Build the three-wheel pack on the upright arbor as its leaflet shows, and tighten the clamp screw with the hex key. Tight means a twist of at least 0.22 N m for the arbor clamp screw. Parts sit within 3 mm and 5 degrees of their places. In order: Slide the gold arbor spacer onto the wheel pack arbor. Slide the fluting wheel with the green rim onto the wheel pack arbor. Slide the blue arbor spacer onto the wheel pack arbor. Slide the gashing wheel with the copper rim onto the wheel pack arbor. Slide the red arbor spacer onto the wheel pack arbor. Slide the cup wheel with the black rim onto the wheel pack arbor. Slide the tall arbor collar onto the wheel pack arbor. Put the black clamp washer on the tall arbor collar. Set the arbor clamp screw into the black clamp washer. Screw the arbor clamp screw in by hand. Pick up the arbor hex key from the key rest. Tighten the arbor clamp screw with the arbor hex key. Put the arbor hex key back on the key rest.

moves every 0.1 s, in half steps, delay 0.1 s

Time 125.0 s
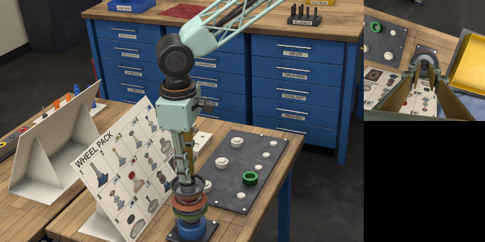C531 R487696506500600500476500403023e593561518

R500500500500416500500
R500500500500416500500
R500500500500416500500
R500500500500414500500
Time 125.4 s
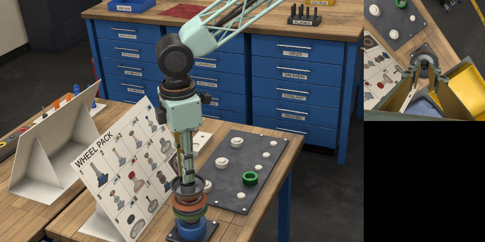C531 R487696506500600500529500404023e593561518

R500500500500414500500
R500500500500416500500
R500500500500416500500
R500500500500414500500
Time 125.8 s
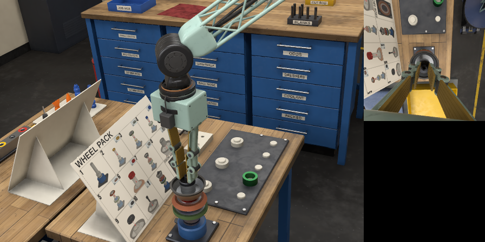C531 R487696506500600500584500445023e593562518

R500500500500416502500
R500500500500416502500
R500500500500416500500
R498500500500414500500
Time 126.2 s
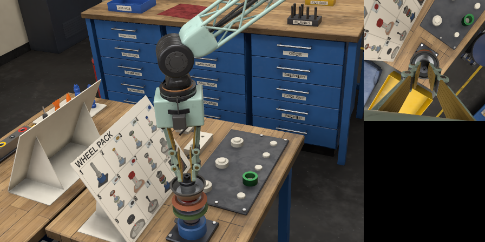C531 R487696506500600500600500496023e594561518

R500502500500416500500
R502500500500416500500
R500500500500416500500
R500500500500416500500
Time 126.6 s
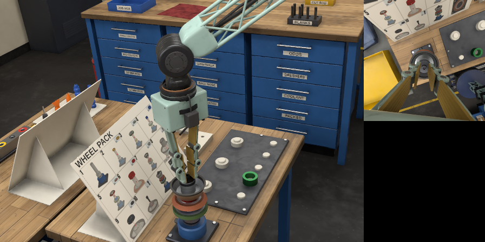C531 R487696506500600500584500555023e593561518

R500500500500414500500
R500500500500416500500
R500500500500426500500
R500500500500456500500
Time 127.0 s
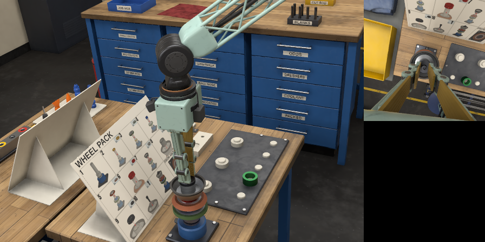C531 R487696506500600500529500596023e593561518

hold
hold
R500500500500500500484
R500500500500500500500
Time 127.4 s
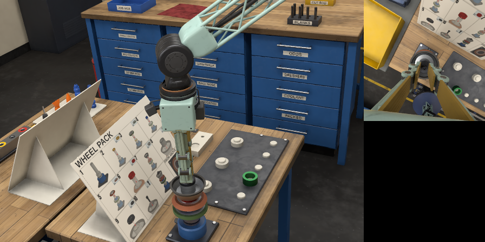C531 R487696506500600500510500600023e593561518

hold
hold
hold
hold
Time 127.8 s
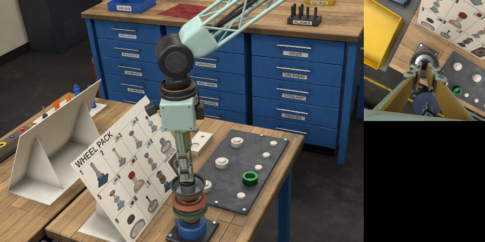C531 R487696506500600500510500600015e593561518

R500500500500502500500
R500500500500524500500
R500500500500558500500
R500500500500580500500
R500500500500584500500
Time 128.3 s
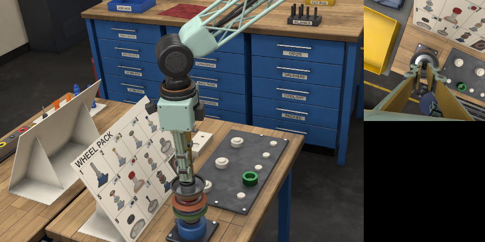C531 R487696506500600500529500596014e593561518

R500500500500584500500
R500500500500586500500
R500500500500584500500
R500500500500584500500
